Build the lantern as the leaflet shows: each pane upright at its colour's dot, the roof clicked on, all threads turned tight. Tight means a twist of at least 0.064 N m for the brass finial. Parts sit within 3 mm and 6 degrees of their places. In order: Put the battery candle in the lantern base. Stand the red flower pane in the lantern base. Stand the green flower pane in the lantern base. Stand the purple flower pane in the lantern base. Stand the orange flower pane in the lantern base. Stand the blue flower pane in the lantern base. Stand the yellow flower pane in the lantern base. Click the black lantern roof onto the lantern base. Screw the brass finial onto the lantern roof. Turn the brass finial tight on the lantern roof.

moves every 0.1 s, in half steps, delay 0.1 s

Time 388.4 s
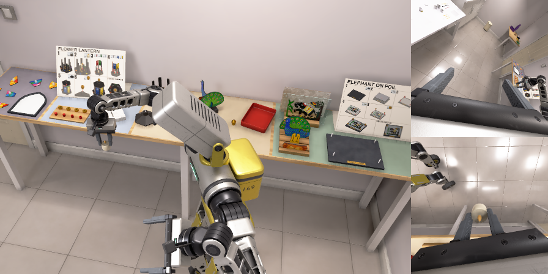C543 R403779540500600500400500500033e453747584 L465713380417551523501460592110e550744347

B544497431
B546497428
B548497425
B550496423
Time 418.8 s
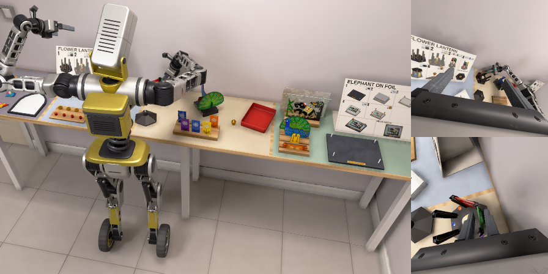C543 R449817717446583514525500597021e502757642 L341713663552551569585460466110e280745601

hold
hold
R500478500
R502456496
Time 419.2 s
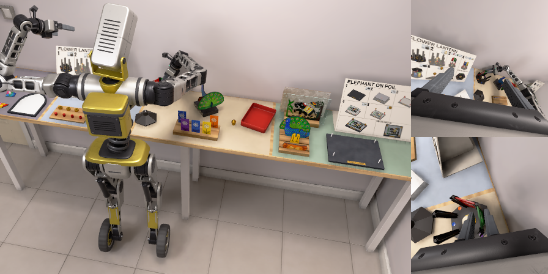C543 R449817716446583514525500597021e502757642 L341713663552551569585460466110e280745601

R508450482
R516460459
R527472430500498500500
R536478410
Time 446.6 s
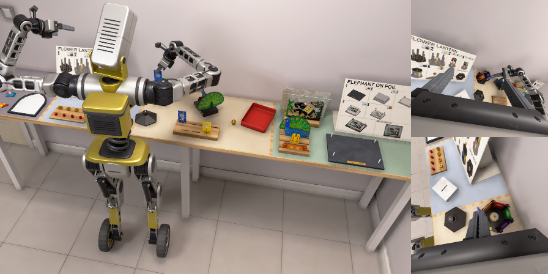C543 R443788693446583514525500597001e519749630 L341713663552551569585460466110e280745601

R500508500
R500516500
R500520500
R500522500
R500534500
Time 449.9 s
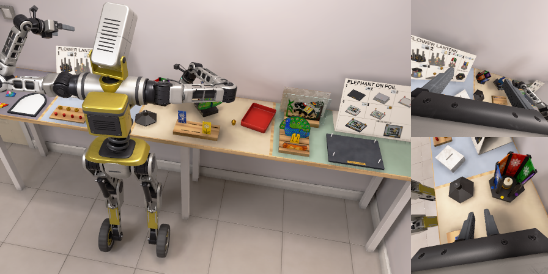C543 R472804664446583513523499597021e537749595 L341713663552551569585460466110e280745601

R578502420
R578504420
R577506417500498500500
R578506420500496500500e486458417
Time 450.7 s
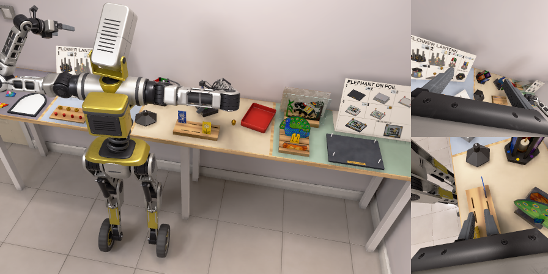C543 R506806630445583511520499598021e535731557 L341713663552551569585460466110e280745601

R533520465
R514520487
R503514499500498500500
R500506500
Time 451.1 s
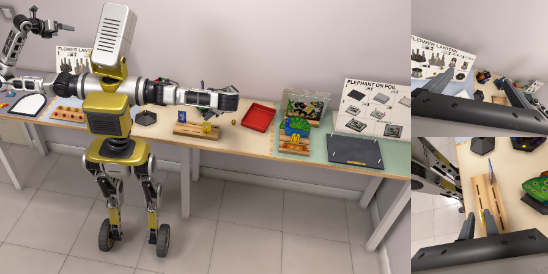C543 R514810621445583511519500598021e534729553 L341713663552551569585460466110e280745601

R500502500
hold
hold
R499518502
R499534502
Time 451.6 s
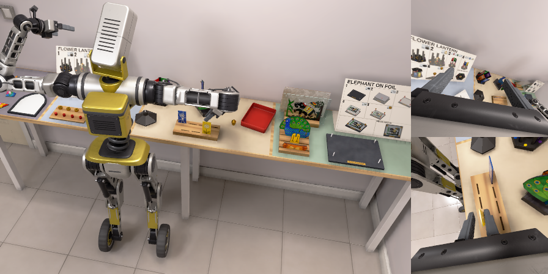C543 R514811621445583510518500598021e534729554 L341713663552551569585460466110e280745601

R501540503
R502538501
R500524500
hold
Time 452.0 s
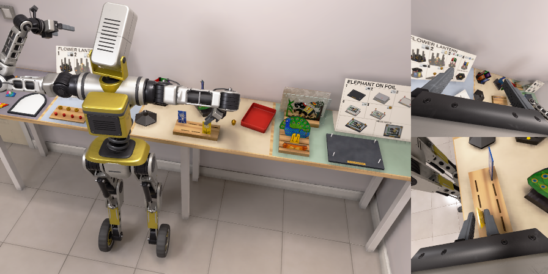C543 R514818622445583510518500598021e535731558 L341713663552551569585460466110e280745601

hold
R500498500500502500478
hold
hold
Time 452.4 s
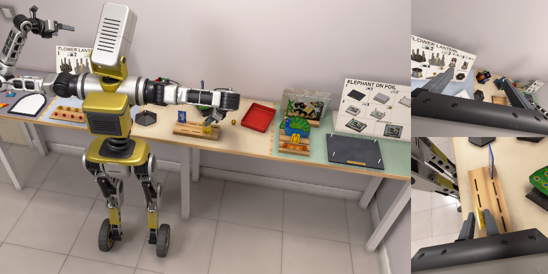C543 R514819622445583511519500598012e535731558 L341713663551551569585460466110e280745601

hold
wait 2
R500476500
R499452502
R490442510
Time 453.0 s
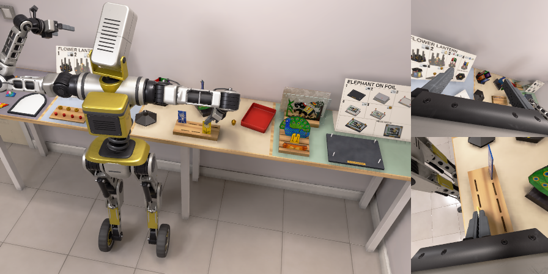C543 R514817622445583511519500598001e535731557 L341713663551551569585460466110e280745601

R478444524500502500500
R461450547499506502500
R445456568499512502500
R435462581500522500500
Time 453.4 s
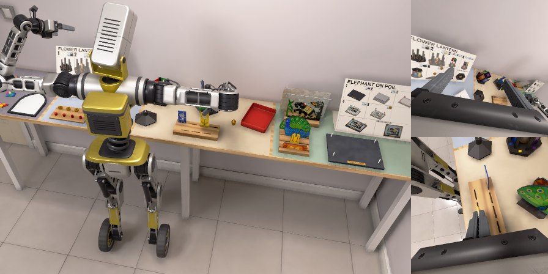C543 R509805627446583512521500598001e534729556 L341713663551551569585460466110e280745601

R434466583500530500500
R438470580502534501500
R443474576502536501500
R449478568502538501500
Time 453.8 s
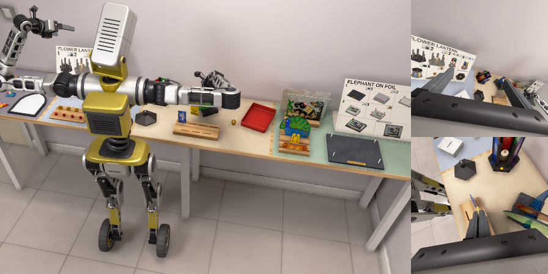C543 R495798645449583522540500592001e537733564 L341713663551551569585460466110e280745601

R456482560500540500500
R459484555499540502500
R462484552501540503500
R467486548502538501500
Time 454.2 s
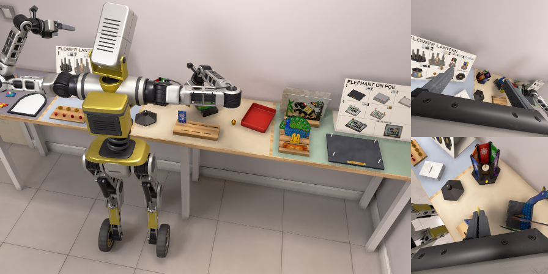C543 R485794658457583535564500577001e539738574 L341713663551551569585460466110e280745601

R469488544500538500500
R471490544500540500500
R472490542500540500500
R474490538500538500500e489520565
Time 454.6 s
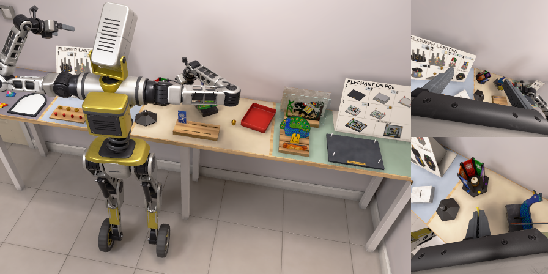C543 R478791668469583546583500556001e539744585 L341713663551551569585460466110e280745601

R475490537500538500500
R476490535500538500500
R477492533500540500500
R480494532500540500500
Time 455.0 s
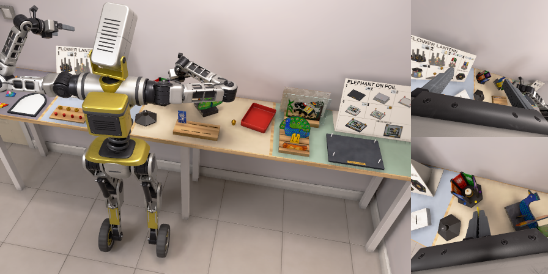C543 R472789676483583553595500530001e536749600 L341713663551551569585460466110e280745601

R480494532500538500500
R481494531500538500500
R480494528500538500500
R480494528500538500500
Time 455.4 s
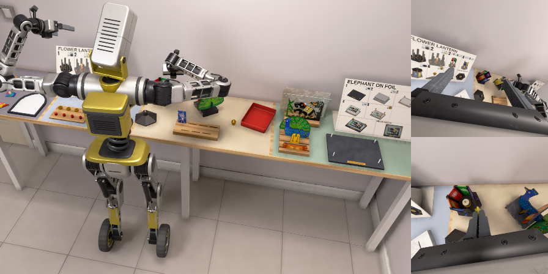C543 R468788683499583556600500501001e529753615 L341713663551551569585460466110e280745601

R481494526500538500500e457500561
R481496526500538500500e455500557
R484496525500538500500
R482496524500538500500
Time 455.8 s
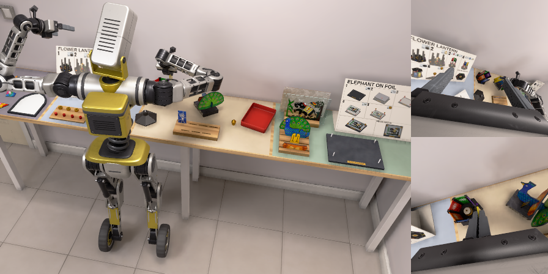C543 R464787689515583553596500473001e519754628 L341713663551551569585460466110e280745601

R483496523500538500500e452492546
R483498523500536500500e456476542
R484500521500536500500e458466539
R486502517500532500500e461462533
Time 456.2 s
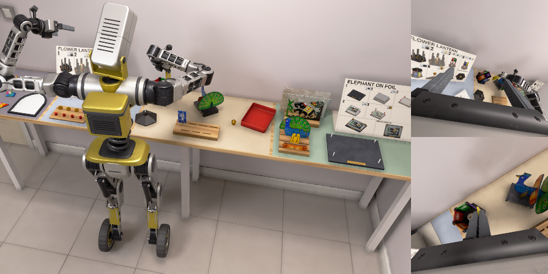C543 R460786694530583547585500447001e509753639 L341713663551551569585460466110e280745601

R488502514501526498500e465470526
R493504508500516500500e478482515
R498508504500508500500e495488504
R500508500e499490502
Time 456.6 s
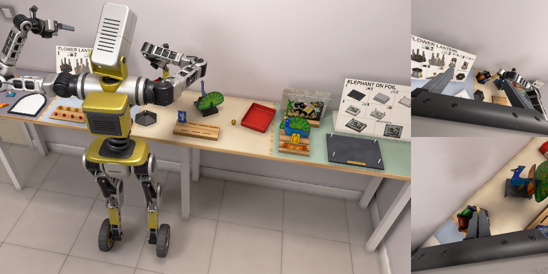C543 R458787697539583540573500431001e502746644 L341713663551551569585460466110e280745601

R500504500e503492499
Re503492499
hold
hold
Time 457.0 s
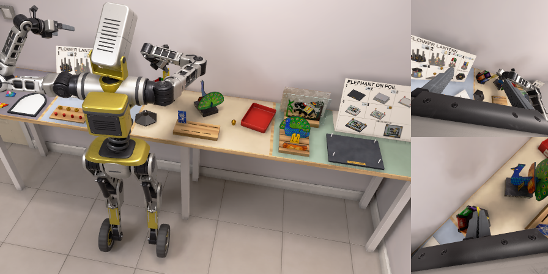C543 R458788697539583540572500430001e501744644 L341713663551551569585460466110e280745601

R500500500
R500502500
R500508500499500502500
R500514500
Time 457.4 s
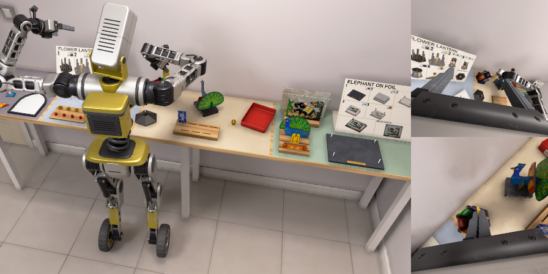C543 R458788697539583540572500430001e502744644 L341713663552551569585460466110e280745601

R502518501
R500524500
R500536500
R500552500
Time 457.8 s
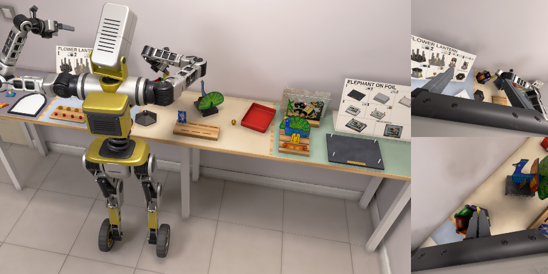C543 R458793697539583540572500430001e502746644 L341713663551551569585460466110e280745601

R500566500
R500574500
R498574499
R498566499
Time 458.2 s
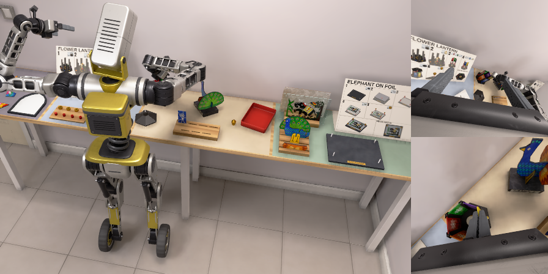C543 R458808698539583539572500430001e501753644 L341713663551551569585460466110e280745601

R500548500
R500530500
hold
R500504500
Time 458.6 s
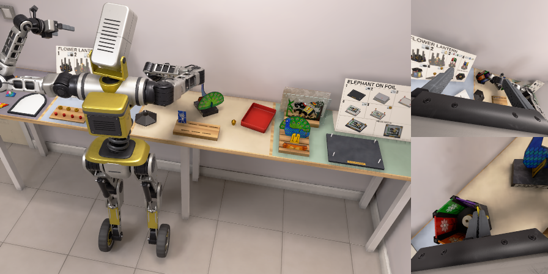C543 R458817698539583540572500430001e500758643 L341713663551551569585460466110e280745601

hold
hold
R500502500500502500520
hold
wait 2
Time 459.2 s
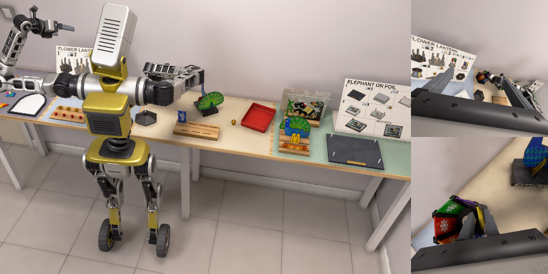C543 R458817698539583540571500430021e500759643 L341713663552551569585460466110e280745601

hold
hold
R500478500
R500458500500498500503
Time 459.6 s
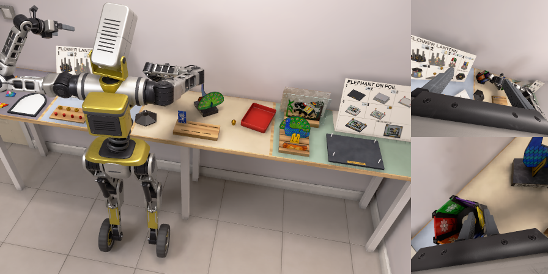C543 R458817698539583539571500430021e500759643 L341713663552551569585460466110e280745601

R496456495500490500500
R491466491500480500500
R486478483500472500500
R479486475500466500504e525482488
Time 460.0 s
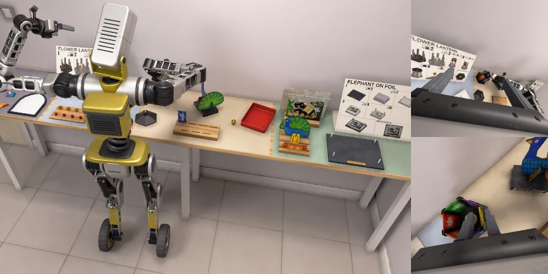C543 R457809696536583542576500435024e502755642 L341713663552551569585460466110e280745601

R475494470500464500500
R473498469500464500500
R475502470500464500500
R475504470500462500505
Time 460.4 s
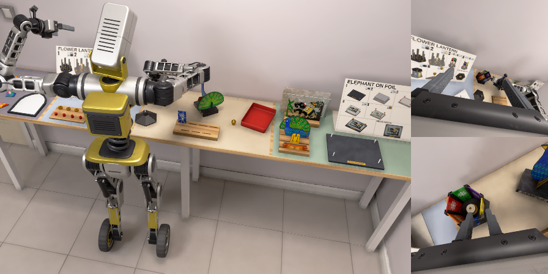C543 R452807691524583550591500458028e507752640 L341713663552551569585460466110e280745601

R474506468500462500500
R474506468500464500500
R473506469500464500500
R474508468500464500505
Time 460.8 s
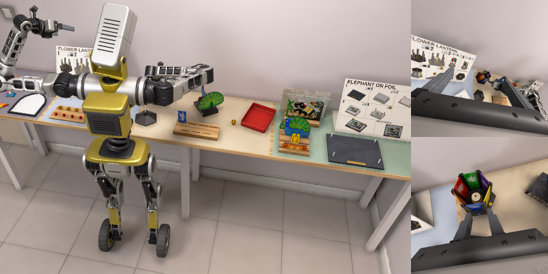C543 R447808684509583555599500484033e511752637 L341713663552551569585460466110e280745601

R474510468500464500500
R474508468500464500500e516494488
R474508468500464500500e513494489
R474510468500464500505e513496489
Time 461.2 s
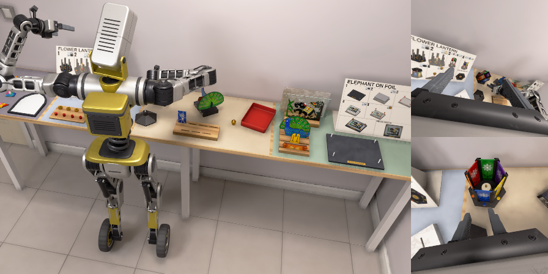C543 R441810677494583556599500512038e515752634 L341713663552551569585460466110e280745601

R475512466499464502500
R475510466500464500500
R477512467500464500500
R475514466500462500505
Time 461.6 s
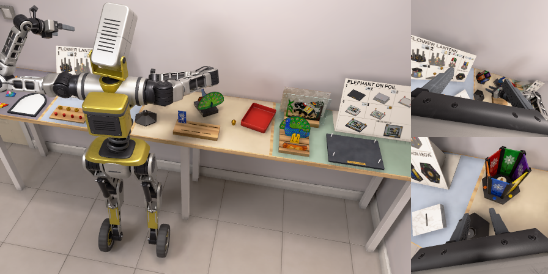C543 R436812669479583552593500538043e517752631 L341713663552551569585460466110e280745601

R475514466500464500500
R477514467500464500500
R477516467499464502500e505494496
R479518468499464502504e503490499
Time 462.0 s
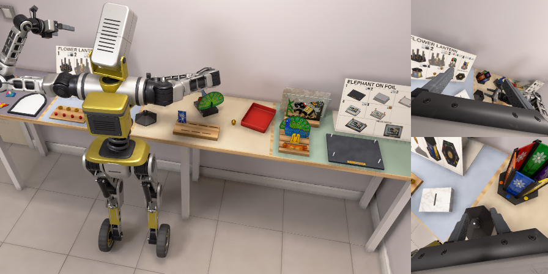C543 R430815662466583544579499562048e519752629 L341713663552551569585460466110e280745601

R484518475500470500500
R487518482500476500500
R492516489500486500500
R497516496
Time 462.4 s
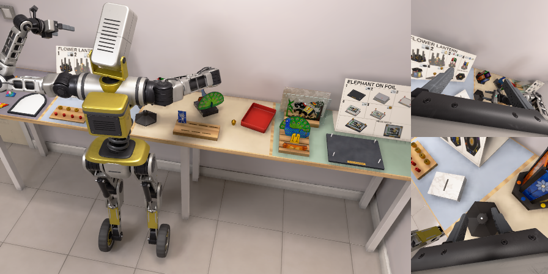C543 R426819657456583535562500578052e519751629 L341713663552551569585460466110e280745601

R500512500
hold
hold
hold
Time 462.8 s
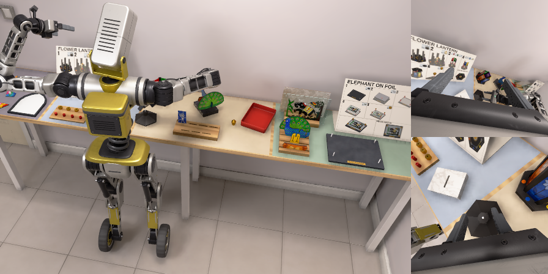C543 R426821656455583534561500579052e519753629 L341713663551551569585460466110e280745601

R505522503
R509544505
R508554502
R503548499500498500500e492526498
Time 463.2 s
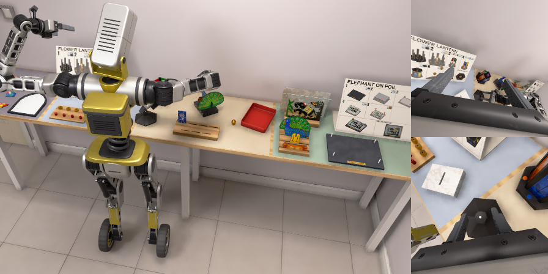C543 R427827657455583534561500579052e519755629 L341713663551551569585460466110e280745601

R499530497e495512502
R500510500
hold
R500500500500500500460
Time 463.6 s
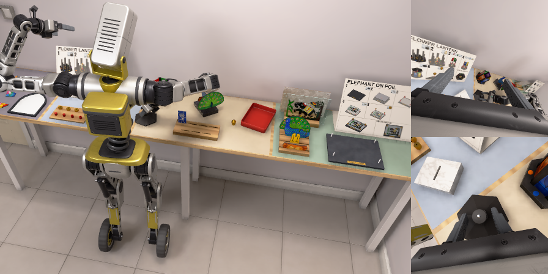C543 R427832656455583534560500580052e518759628 L341713663552551569585460466110e280745601

R500500500500500500460
R500500500500500500460
R500500500500500500490
R500500500500500500490
R500500500500500500490
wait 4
R501478503500504500500
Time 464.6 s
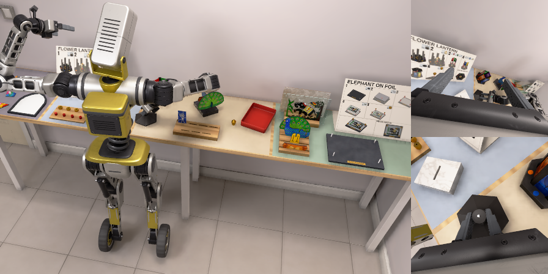C543 R427832656455583534560500580028e518759628 L341713663552551569585460466110e280745601

R501454503500508500500
R502428508500518500500e507468504
R506410515500528500500e506464506
R512402525500532500500e502456508
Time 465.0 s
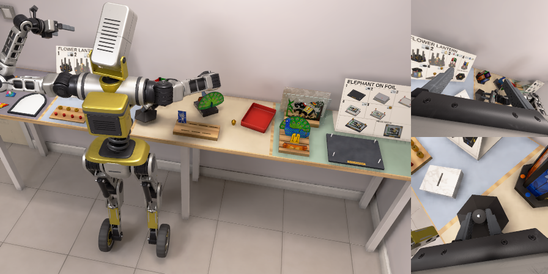C543 R428824657458583537566500575028e519755628 L341713663552551569585460466110e280745601

R517406536500532500500e500454509
R521414553500534500500e500454509
R526426565500534500500e495458509
R531440576502532501500e493462508
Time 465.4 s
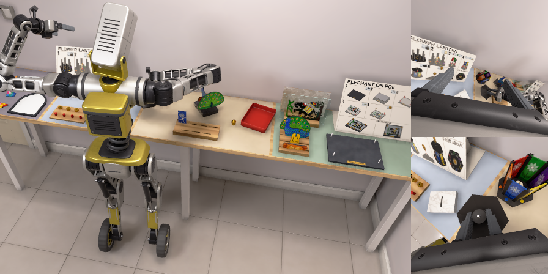C543 R431803665468583546582500557028e519745630 L341713663552551569585460466110e280745601

R535456585502532501500
R538472594500532500500
R538486596500534500500
R539500595503534499500
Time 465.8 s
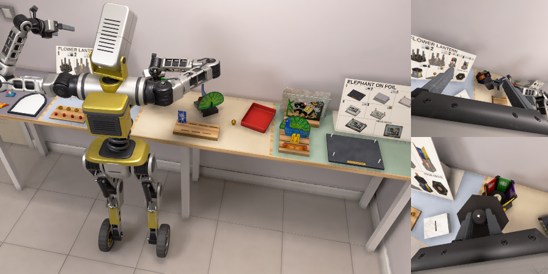C543 R439794683480583552594500535028e518740632 L341713663551551569585460466110e280745601

R538512589501532498500e476502523
R531520572500526500500e478502520
R524524552502520501500
R512524527503512499500
